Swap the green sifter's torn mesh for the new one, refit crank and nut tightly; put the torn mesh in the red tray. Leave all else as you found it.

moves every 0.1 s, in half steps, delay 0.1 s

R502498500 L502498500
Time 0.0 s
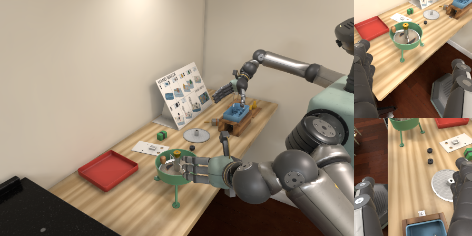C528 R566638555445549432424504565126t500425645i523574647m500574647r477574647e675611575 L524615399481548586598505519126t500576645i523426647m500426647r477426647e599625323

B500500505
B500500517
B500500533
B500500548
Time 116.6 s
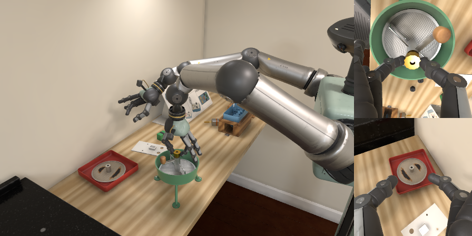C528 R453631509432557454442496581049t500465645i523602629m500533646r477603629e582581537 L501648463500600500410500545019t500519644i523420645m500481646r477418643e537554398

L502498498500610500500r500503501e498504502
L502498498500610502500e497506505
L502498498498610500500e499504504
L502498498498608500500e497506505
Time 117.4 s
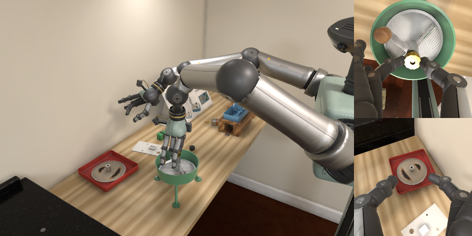C528 R453632509432557454442496581049t500465645i523602629m500533646r477603629e582581537 L502648463500600500552500586019t500519644i523421645m500482646r477422645e537554398

L502496500500564500500
L500496500500524500500
hold
hold
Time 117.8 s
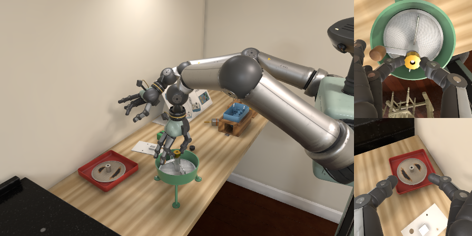C528 R453631509432557454442496581049t500465645i523602629m500533646r477603629e582581537 L502648463500600500586500551019t500519644i523421645m500482646r477422645e539552398

L502498500500498502500t500482492m500529486
L502498500500496502500t500494498m500511497
L502496500500496500500t500501500m500500501
L502498500500494500500m500499500
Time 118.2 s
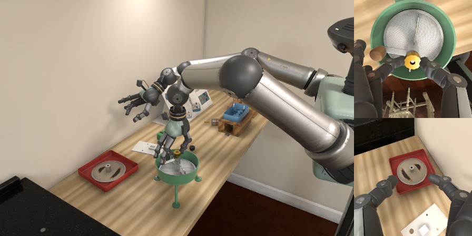C528 R453631509432557454442496581049t500465645i523602629m500533646r477603629e582581537 L502648463499600500585501552020t500519644i523421645m500481646r477422645e539552398

L502498500500486500500t500501500
L502498500500474500500m500500499
L502500500500452500500t500502499m500498499
L502498500502430500500t500504499m500496499
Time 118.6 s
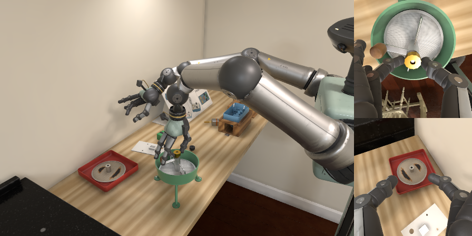C528 R453632509432557454442496581049t500465645i523602629m500533646r477603629e582581537 L501648463500600500579500561024t500522645i523421645m500479647r477422645e538553398

L502498498502408500500
L502498498500394500500t500502500i500496498r500496498
L502498500500388500500t500502501i500487492m500499501r500487493
L500500500500388502500i500483489r500486492e488520504
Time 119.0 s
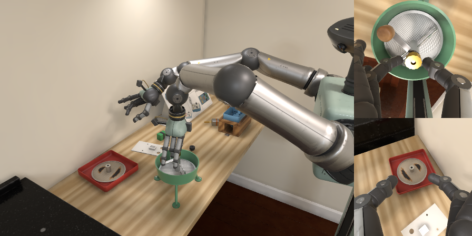C528 R453632508432557454442496581049t500465645i523602629m500533646r477603629e582581537 L501648463500600500525500597031t500525644i523421645m500476646r477421644e535557396

L502500500502388502500i500484489r500486492e496506503
L502498500502384500500i500489492r500488492e501500506
L502496500502384500500i500493494r500490492e499504508
L502498500500388500500i500495496e497506509
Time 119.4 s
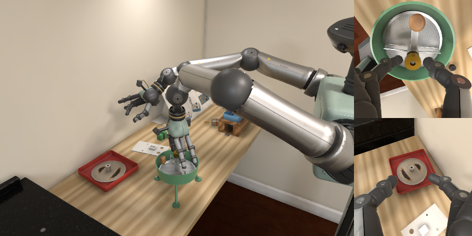C528 R453632509432557454442496581049t500465645i523602629m500533646r477603629e582581537 L501648463500600500443500582033t500526645i523403633m500475647r477404635e534559396

L502498498500386500500r500497497e497506507
L502498498502386502500r500496496e501498506
L504498497502384502500r500496496e499502504
L504498499502386500500e499502506
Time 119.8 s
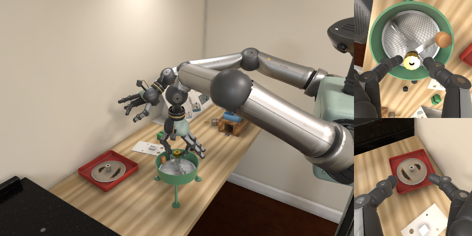C528 R453632509432557454442496581049t500465645i523602629m500533646r477603629e582581537 L501648463499600500401499512033t500526645i523398629m500475647r477402633e534559396

L502500500502386500500e497506507
L502498500502386500500e499504506
L504498497502386500500e499502506
L504498497500386500500r500496496e499502506
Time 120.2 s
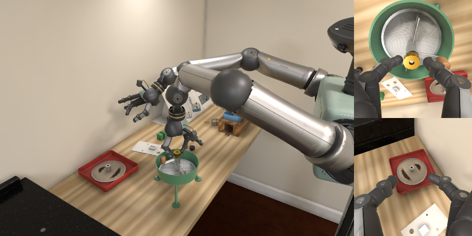C528 R453632509432557454442496581049t500465645i523602629m500533646r477603629e582581537 L501648463500600500426500432033t500526645i523398629m500475647r477402633e534559396

L504498499500386500500e499504506
L504498499502386500500e497506507
L504498499502386502500r500493494e501500504
L504498499502392502500e499502506
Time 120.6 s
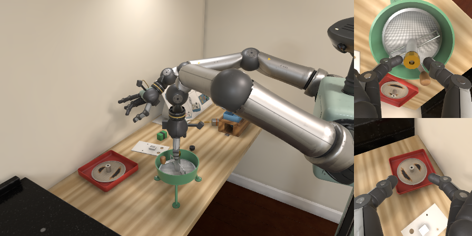C528 R453632509432557454442496581049t500465645i523602629m500533646r477603629e582581537 L501648462500600500502500400033t500526645i523398629m500475647r477402633e534559396

L504498499500432500500r500496496
hold
hold
Lr500496497
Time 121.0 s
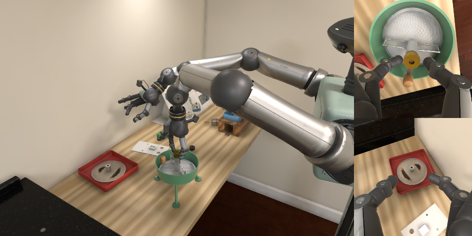C528 R453631509432557454442496581049t500465645i523602629m500533646r477603629e582581537 L501648462500600500551500414033t500526645i523398629m500475647r477399631e534559396

Lt500499500m500502500r500496497
Lt500496500m500505500
Lm500505500
Lt500496500m500505500
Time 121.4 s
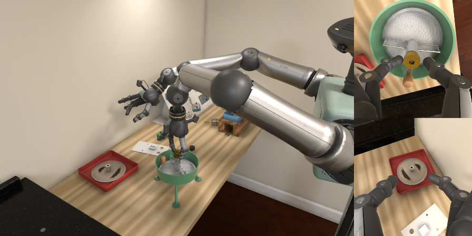C528 R453632509432557454442496581049t500465645i523602629m500533646r477603629e582581537 L501648462500600500551500414029t500524645i523398629m500478647r477398630e534559396

Lt500496500m500500499
Lt500496500
Lt500496500
Lt500496500
Lt500495498m500510497r500499499
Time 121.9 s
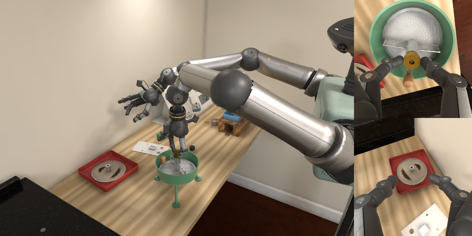C528 R453631508432557454442495581049t500465645i523602629m500533646r477603629e582581537 L501648462500600500551500414023t500519645i523398629m500478646r477399631e534559396

Lt500481492i500505504m500531486r500502501
Lt500470483i500506505m500547471r500504504
L502498500t500467480i500506505m500549466r500507505
L502498500500504500500t500466479i500506505m500549466r500506505
L502498500500532500500t500466480i500506505r500506505
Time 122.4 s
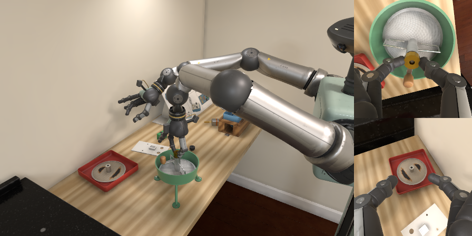C528 R453632509432557454442496581049t500465645i523602629m500533646r477603629e582581537 L501648462500600500551500414019t500517644i523403634m500481645r477405636e534559396

L502496500500566500500i500507505r500507504
L500496500500592500500t500467480i500507504r500504503e512482510
L502498500500606500500i500506504
L502498500498612500500i500507504
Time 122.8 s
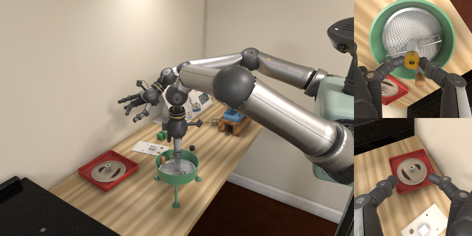C528 R453632509432557454442496581049t500465645i523602629m500533646r477603629e582581537 L501648462500600500500500400019t500517644i523412640m500481645r477414642e535557396

L502498500498616500500i500507504
L502496500498614500500i500504502e499502508
L502498500498614500500i500503502
L502498500498614500500i500503501e497506509
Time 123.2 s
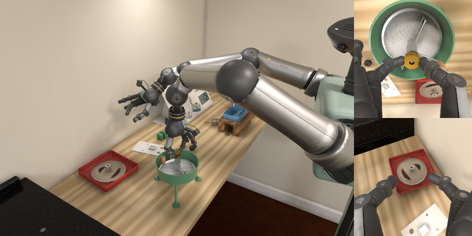C528 R453632509432557454442496581049t500465645i523602629m500533646r477603629e582581537 L501649463500600500424500435019t500517644i523418643m500481645r477411640e537554397

L502496500498614500500
L502498500498614500500e499502506
L504498497498614502500i500502501e494508503
L502498498500614500500
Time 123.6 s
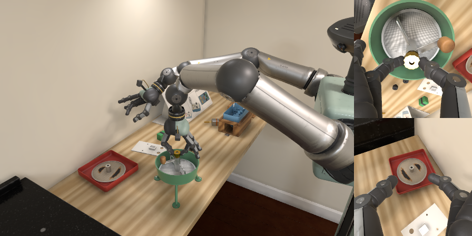C528 R453631509432557454442496581049t500465645i523602629m500533646r477603629e582581537 L501649463500600500401500514019t500517644i523421644m500481645r477411640e537554398

L502498498498614500500e501502506
L502496498498614502500e494510503
L502498498500614500500
L501498496500614500500e499502504
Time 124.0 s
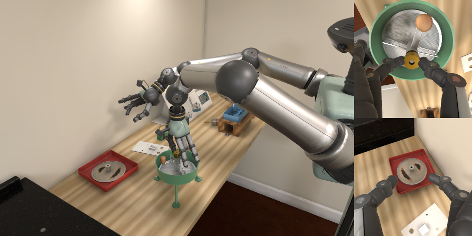C528 R453632509432557454442496581049t500465645i523602629m500533646r477603629e582581537 L501649463500600500446500584019t500517644i523422645m500481645r477411640e537555398

L501496496498610502500e496506503
L501498496500578502500
L499498496500546500500e496506503
L499496496500530500500
